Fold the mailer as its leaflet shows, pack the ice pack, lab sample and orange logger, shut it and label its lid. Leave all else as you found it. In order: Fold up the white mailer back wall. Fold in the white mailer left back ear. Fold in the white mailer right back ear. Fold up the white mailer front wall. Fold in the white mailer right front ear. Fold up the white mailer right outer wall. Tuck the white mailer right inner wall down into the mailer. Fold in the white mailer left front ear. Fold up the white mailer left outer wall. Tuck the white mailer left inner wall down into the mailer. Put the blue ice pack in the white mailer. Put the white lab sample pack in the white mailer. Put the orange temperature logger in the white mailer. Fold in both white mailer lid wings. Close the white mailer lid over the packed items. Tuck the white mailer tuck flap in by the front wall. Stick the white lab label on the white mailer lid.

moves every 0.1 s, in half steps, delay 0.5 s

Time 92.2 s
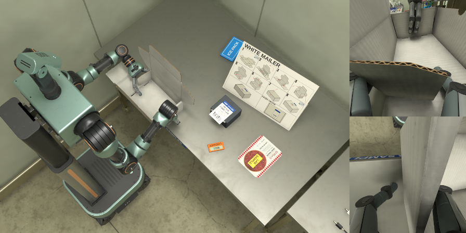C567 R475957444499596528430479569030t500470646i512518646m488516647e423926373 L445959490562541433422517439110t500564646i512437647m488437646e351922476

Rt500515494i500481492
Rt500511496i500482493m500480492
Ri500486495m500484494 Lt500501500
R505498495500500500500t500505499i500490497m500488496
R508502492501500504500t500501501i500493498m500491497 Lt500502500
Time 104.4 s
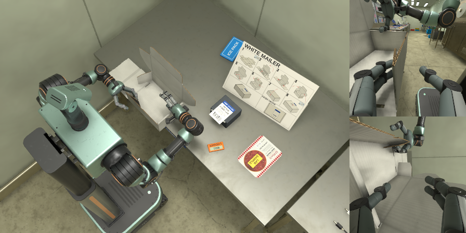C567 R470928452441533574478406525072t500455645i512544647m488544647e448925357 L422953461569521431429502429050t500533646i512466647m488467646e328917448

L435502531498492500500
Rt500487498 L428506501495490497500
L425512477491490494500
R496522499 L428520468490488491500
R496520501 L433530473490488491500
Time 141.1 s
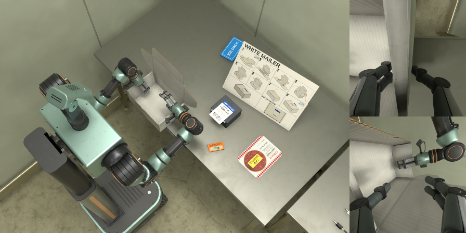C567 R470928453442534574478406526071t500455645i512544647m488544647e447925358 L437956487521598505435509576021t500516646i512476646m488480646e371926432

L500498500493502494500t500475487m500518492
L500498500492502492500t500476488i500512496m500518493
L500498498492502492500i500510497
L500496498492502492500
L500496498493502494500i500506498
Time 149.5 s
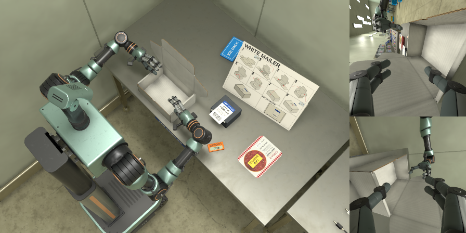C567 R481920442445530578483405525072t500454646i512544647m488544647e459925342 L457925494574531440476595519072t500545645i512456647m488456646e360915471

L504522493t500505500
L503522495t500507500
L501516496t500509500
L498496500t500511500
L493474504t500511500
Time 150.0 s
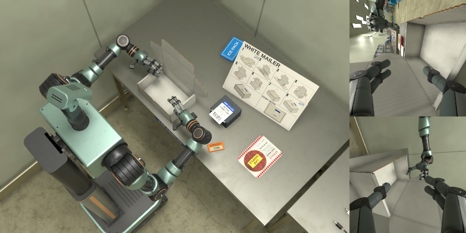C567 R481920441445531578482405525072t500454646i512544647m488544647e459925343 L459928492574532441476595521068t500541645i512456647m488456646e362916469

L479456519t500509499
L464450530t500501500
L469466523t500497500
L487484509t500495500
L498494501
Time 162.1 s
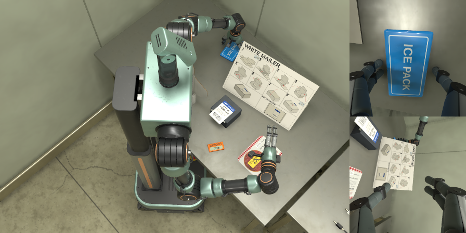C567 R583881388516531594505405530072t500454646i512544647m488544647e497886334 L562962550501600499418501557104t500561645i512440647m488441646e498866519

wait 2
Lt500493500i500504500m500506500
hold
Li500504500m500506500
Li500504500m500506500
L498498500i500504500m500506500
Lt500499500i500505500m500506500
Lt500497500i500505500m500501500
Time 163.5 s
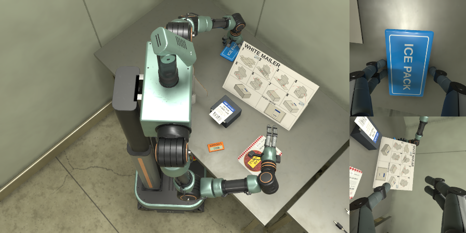C567 R583881388516531594505405530072t500454646i512544647m488544647e497886334 L562962550501600499418501557088t500554645i512447647m488451646e498866519

Lt500484500i500512500m500514500
Lt500478498i500517499m500516499
hold
Lt500478498i500518499m500518499
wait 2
L498486500
L498470500
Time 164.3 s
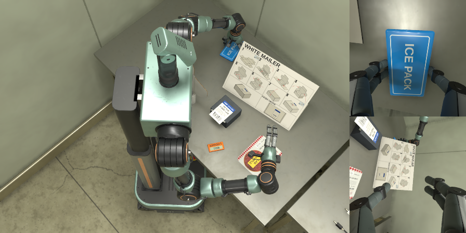C567 R583881388516531594505405530072t500454646i512544647m488544647e497886334 L562962550501600499418501557080t500549645i512453647m488453646e498866519

L498448500
L501426496500496500500
L524408485495474503500
L547396477491452504500
L561392470495442503500
L562392466500440500500
L559396463507442496500
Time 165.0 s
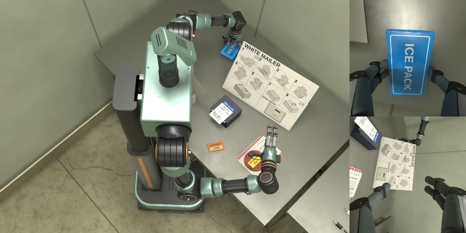C567 R583881388516531594505405530072t500454646i512544647m488544647e497886334 L562956550501600500418501557079t500550645i512453647m488454646e495863522

L558396459511444490500
L555396454510444486500
L553396451508444484500
L550398449503444480500
L546396441495444478500
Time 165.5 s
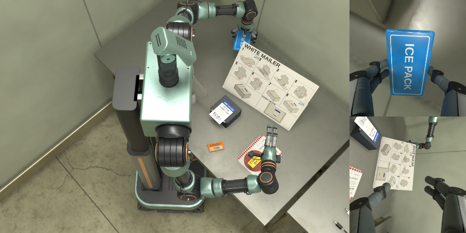C567 R583881388516531594506405530072t500454646i512544647m488544647e497886334 L574929544500600497402501519079t500550645i512453647m488454646e498855529

L538396439488448481500
L534398436483452479500
L531398432479456476500
L528398431480460474500
L524400430480464472500
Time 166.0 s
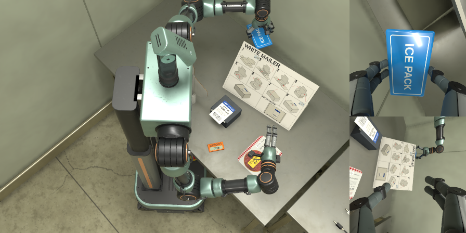C567 R583881388516531594505405530072t500454646i512544647m488544647e497886334 L590902532512599508406514468079t500550645i512453647m488454646e503852530

L519404433480468472500
L509440455488480483500
L500478484496494493500
hold
hold
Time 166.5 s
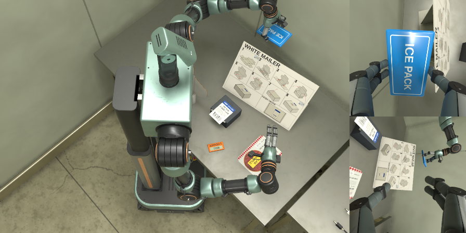C567 R583881388516531594505405530072t500454646i512544647m488544647e497886334 L600875515530595502433523429079t500550645i512453647m488454646e510848530

hold
hold
L497498497
hold
hold
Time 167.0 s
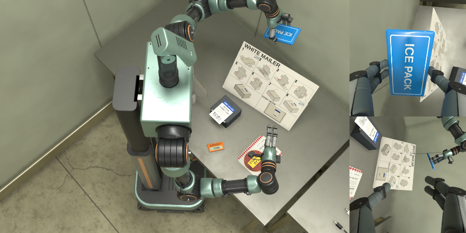C567 R583881388516530594505405530072t500454646i512544647m488544647e497886334 L603862505543590499448524418079t500550645i512453647m488454647e513847530

hold
B498498503
B494494510
B487486522
B480479533
B473471544
B468465553
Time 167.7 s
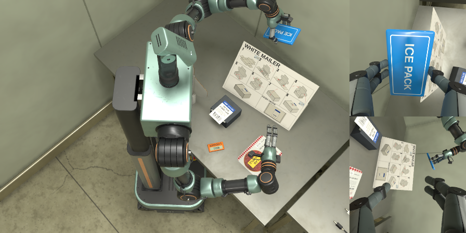C567 R583881388516531594505405530072t500454646i512544647m488544647e497886334 L603862506543590499448523418079t500550645i512453647m488454647e512847530

L491494494 B464460562
B461456568
B458452574
B457450577
B457450577
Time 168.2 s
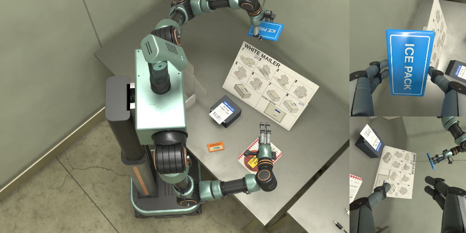C567 R574881391505531595502405531072t500454646i512544647m488544647e495886328 L581862510542591504458523412079t500550645i512453647m488454647e492846526

B456449578
B457450576
B459452572
B462457566
B466462560
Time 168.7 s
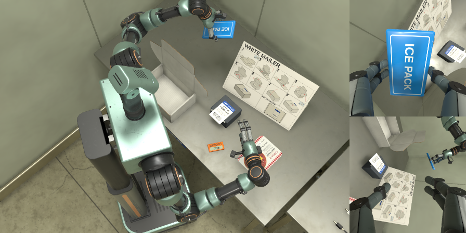C567 R553881394479531593494405530072t500454646i512544647m488544647e494886313 L527862511540590515483523404079t500550645i512453647m488454647e439847502

B471468550
B476474541
B483481530
B489489519
B496496507
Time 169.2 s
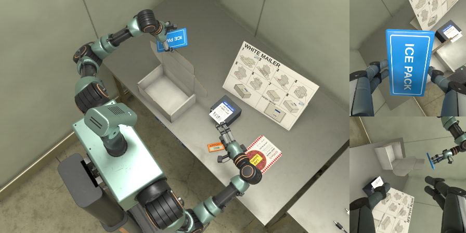C567 R531881391455530584486405527072t500454646i512544647m488544647e497886297 L475862496535590525510524403079t500550645i512453647m488454647e391847463

hold
hold
hold
hold
hold
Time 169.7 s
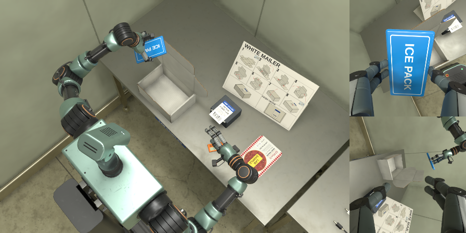C567 R522881387445530578483405525072t500454646i512544647m488544647e500886289 L454862485531590530521524405079t500550645i512453647m488454647e372847439

hold
hold
hold
hold
L502546484496520509500
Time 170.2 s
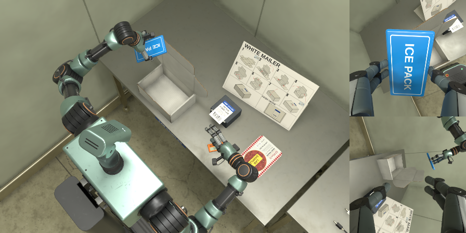C567 R522881388445531578483405525072t500454646i512544647m488544647e500886289 L454862486531590529521523405079t500550645i512453647m488454647e372847439

L505596470491542520500
L508616467492550525500
L512618468494550523500
L516616469494550523500
L516614467496550524500
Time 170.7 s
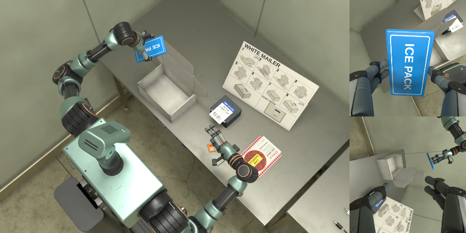C567 R522881388445531578483405525072t500454646i512544647m488544647e500886289 L454863486531591529519524405079t500550645i512453647m488454646e372847439

L519616464497552522500
L519616464497552522500
L523614467497554522500
L529604476497550520500
L537578501497532514500
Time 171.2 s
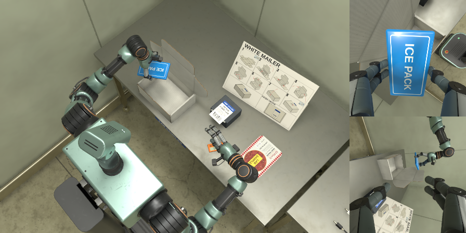C567 R522881388445531578483405525072t500454646i512544647m488544647e500886289 L457896477519598509470515406079t500550645i512453647m488454647e385866428

L540546529
L530544530
L515554516
L503564505
L498566500
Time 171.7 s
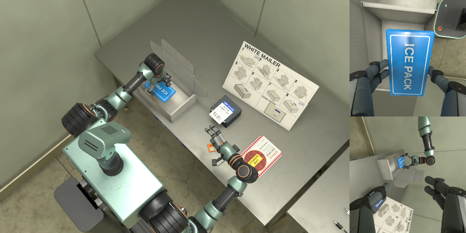C567 R522881388445531578483405525072t500454646i512544647m488544647e500886289 L463928469501600500429501430079t500550645i512453647m488454647e405879413

L499568498
L500564498502500499500
L500552498
L499538498
L498526500
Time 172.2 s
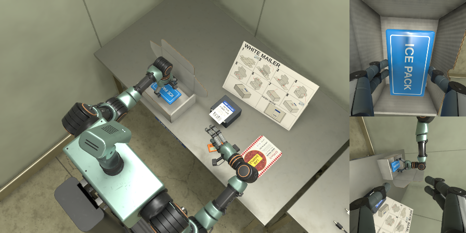C567 R522881388445531578483405525072t500454646i512544647m488544647e500886289 L469943475500600500427500431079t500550645i512453647m488454647e417876415

L497518497
L499508498
L499500498
hold
hold
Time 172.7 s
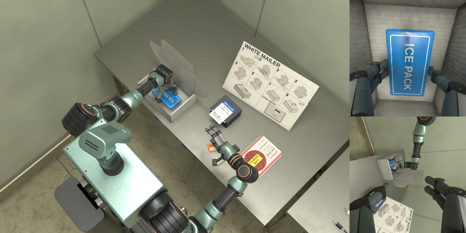C567 R523881388445531578483405525072t500454646i512544647m488544647e500886289 L469959475501600500428501431079t500550645i512453647m488454647e421875415

hold
hold
L498498500
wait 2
L500498500
hold
Lt500483499i500513499m500513499
Lt500494500i500504500m500504500
Lt500501500i500499500m500499500
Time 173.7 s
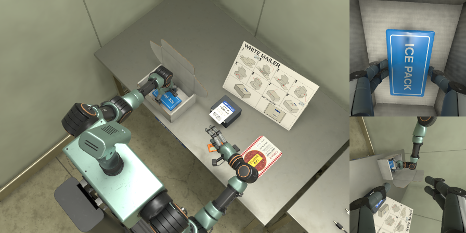C567 R522881388445530578483405525072t500454646i512544647m488544647e500886289 L469961475501600501428501431079t500550645i512453647m488454646e422874416

Lt500502500i500498500m500498500
Lt500503500i500497500m500497500
Lt500504500i500496500m500496500
Lt500508500i500491500m500491500
Lt500506500
Lt500503500
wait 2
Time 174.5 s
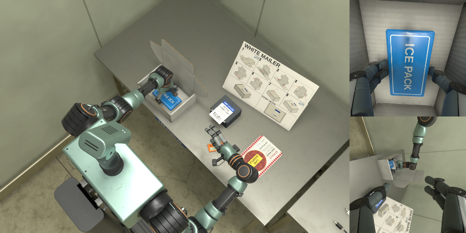C567 R523881388445530578483405525072t500454646i512544647m488544647e500886289 L469961475501600501428501431085t500553645i512451647m488451646e422874416

hold
hold
hold
L499470498
L499438498
L498410500
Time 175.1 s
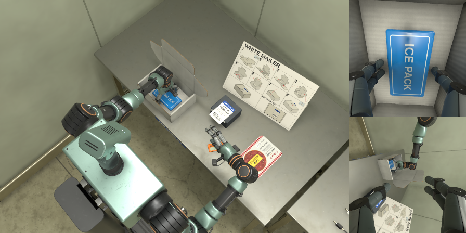C567 R522881388445530578483405525072t500454646i512544647m488544647e500886289 L469961475501600501428501431100t500559645i512442647m488442647e422874416

L497396497
L499390498
L500394498
L500436498
L498476500
hold
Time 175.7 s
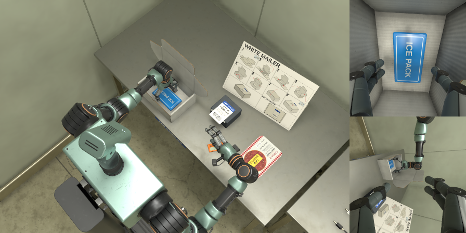C567 R522881388445530578483405525072t500454646i512544647m488544647e500886289 L469946475501600501428502431100t500559645i512442647m488442647e418876414

hold
hold
Rt500491500i500509500m500509500
Rt500470497i500526498m500526498
Rt500454487i500544490m500544490
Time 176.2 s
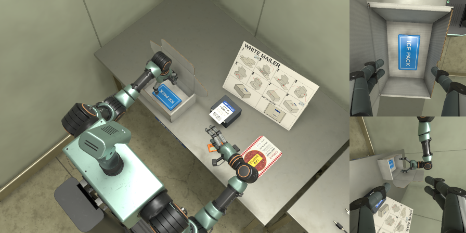C567 R523881388445530578483405525072t500454646i512544647m488544647e500886289 L469929475501600501428501431100t500559645i512442647m488442647e414876416

Rt500456481i500544485m500544485
Ri500529486m500529486
Rt500487490i500518489m500518489
Rt500492494
Rt500495495
hold
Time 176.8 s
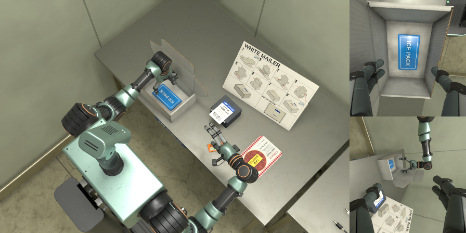C567 R522881388445530578483405525125t500427643i512569645m488569645e500886289 L469929475501600501428501431100t500559645i512442647m488442647e415876416

R505504497497500495500t500500499
R538530497485502478500
R575560496471504460500
R596574495463506452500 L500498498
R596574495463506452500
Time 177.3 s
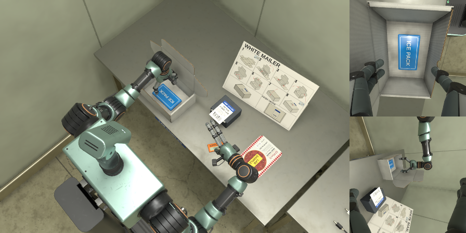C567 R522881388445530578483405525126t500398627i512603629m488603629e500886289 L469929475501600501428501431100t500559645i512442647m488442647e415876416

R595572493463506450500
R591572492464504448500
R591574492464504448500
R590574494466504448500
R595576493465504450500
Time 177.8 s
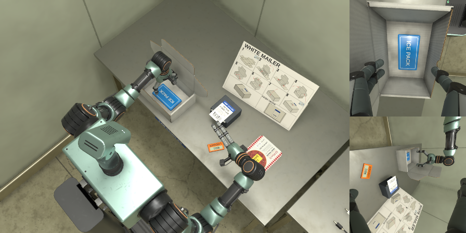C567 R537893387458557571461418542126t500398626i512603629m488603629e506884293 L469929475501600501428501431100t500559645i512442647m488442647e415876416

R595576493465506450500
R592576494465506450500
R586576495467504452500
R550562496481502470500
R517550498493502486500
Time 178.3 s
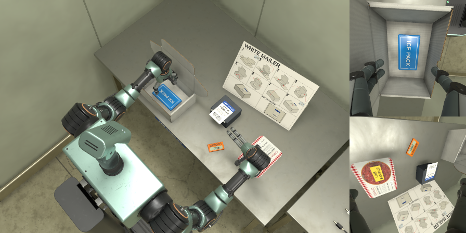C567 R563915385495588547435462565126t500398626i512603629m488603629e509881305 L469929475501600501428501431100t500559645i512442647m488442647e415876416

R499540498
R497536497
R497524497
R498510500
R498502500
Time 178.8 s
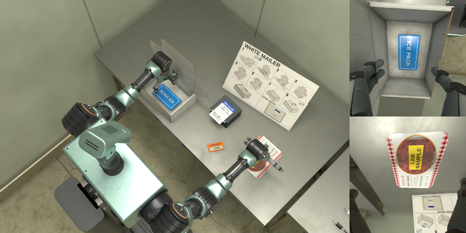C567 R587935383532593519431509572126t500398626i512603629m488603629e510877317 L469930475501600501428501431100t500559645i512442647m488442647e415876416

hold
hold
hold
hold
hold
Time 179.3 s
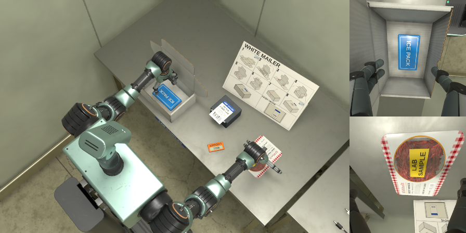C567 R587943382534592518432511572126t500398626i512603629m488603629e510877317 L469929475501600501428501431100t500559645i512442647m488442647e414876416

hold
R499496498
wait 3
R499514512
R498530526
R497536520
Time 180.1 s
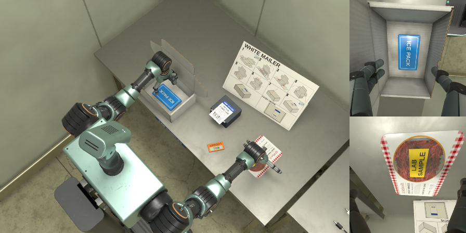C567 R587943383534592518432511572126t500398626i512603629m488603629e510877317 L469929475501600501428501431100t500559645i512442647m488442647e414876416

R499536504
R501534494
R504532491
R507524487
R510514486
R507506489
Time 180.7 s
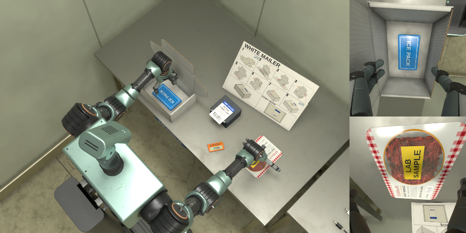C567 R587948386534592518432511572126t500398626i512603629m488603629e512874321 L469930475501600501428501431100t500559645i512442647m488442647e414876416

Ri500496503
Ri500495504
R499500496i500495504
hold
hold
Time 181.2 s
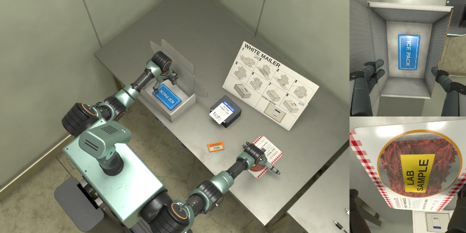C567 R589956385534592519432510573126t500398626i512605626m488603629e516872322 L469929475501600501428501431100t500559645i512442647m488442647e414876416

hold
hold
Rt500501501i500498501m500499500
Rt500505505i500499501m500494504
Ri500501499m500494503
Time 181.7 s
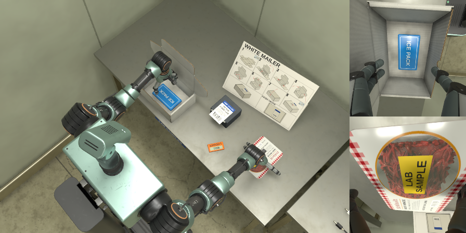C567 R589956384534592519432510573126t500398626i512602629m488603629e516872322 L469930475501600501428501431100t500559645i512442647m488442647e414876416

Rt500505504i500501499
Rt500506505m500495503
Rt500505504m500494503
Rt500504504m500495503
Rt500505504m500495503
Rt500505504m500501500
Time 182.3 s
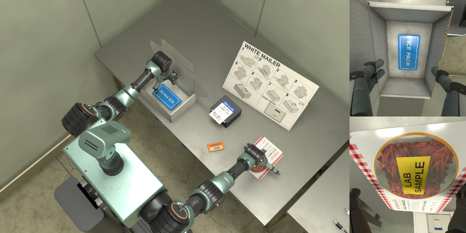C567 R589957384534592519432510573126t500402629i512601629m488598632e516872322 L469929475501600501428501431100t500559645i512442647m488442647e415876416

Rt500507504
Rt500506504m500501499
Rt500505503m500501499
Rt500503502
Rt500503502
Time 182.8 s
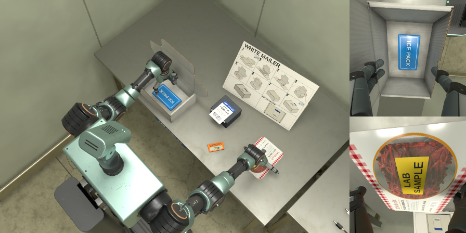C567 R589957384534592518432510572126t500409635i512600630m488591635e516872322 L469929475501600501428501431100t500559645i512442647m488442647e414876416

Rt500503502
hold
Rt500502502
Rt500502501
Rt500503502
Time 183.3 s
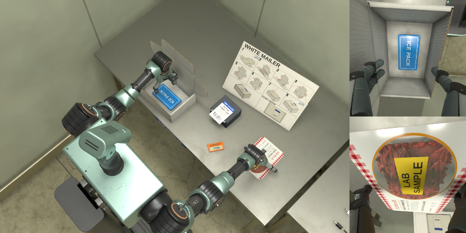C567 R589957384534592518432511572126t500417641i512600630m488593634e516872322 L469929475501600501428501431100t500559645i512442647m488442647e414876416

Rt500504502
Rt500502501
Rt500501501
hold
hold
Rt500502501
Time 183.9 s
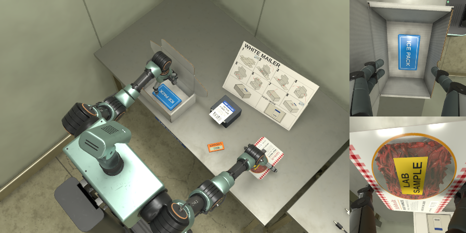C567 R589957384534592518432511572126t500422644i512600630m488593634e516872322 L469929475501600501428501431100t500559645i512442647m488442647e414876416

hold
Rt500498498i500499500m500499500
Rt500503501i500496503m500496503
hold
Rm500497502
Rt500502500
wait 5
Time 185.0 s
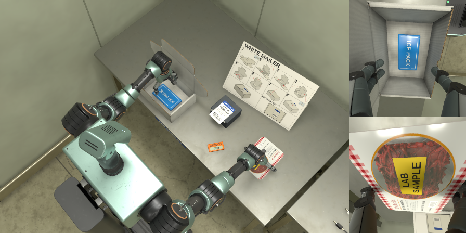C567 R589957384534592519432510572126t500426646i512597632m488590636e516872322 L469929475501600501428501431100t500559645i512442647m488442647e414876416

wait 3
R499492498 L478480466500490498500
R499484498t500501501 L457462434501480494500
R497470497 L446454419501478494500
R497458497t500502501i500499501m500498501 L448452421501478494500
R499454498t500503501i500498501 L450452421502480492500
R497454495500496500500t500496499i500496502m500497503 L452456426501482494500
R474458479500482502500i500497501 L472474456499488496500
R454460462500468502500i500497502m500497503
